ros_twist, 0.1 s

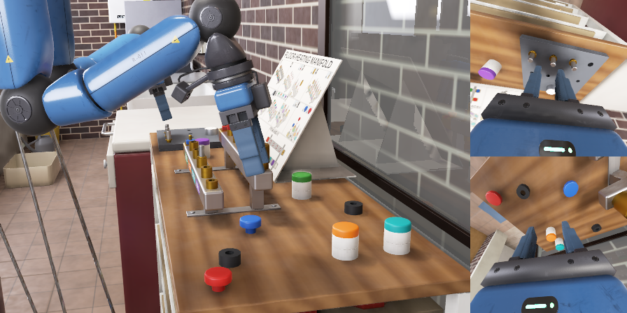R 423 -325 1044, 24 -9 -97, 34 94 0, 52. L 332 446 991, 26 -1 -97, 0 100 -1, 30. Base. Camera 245 -1114 1261, 17 95 -25, 98 -19 -2

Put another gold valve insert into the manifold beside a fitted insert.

right_twist: {linear: {x: 0.000, y: 0.000, z: 0.000}, angular: {x: 0.00, y: 0.00, z: 0.00}}
right_gripper: {position: 0.052}
left_twist: {linear: {x: -0.001, y: 0.020, z: -0.030}, angular: {x: 0.00, y: 0.00, z: 0.00}}
left_gripper: {position: 0.030}
cmd_vel: {linear: {x: 0.000, y: 0.000}, angular: {z: 0.00}}
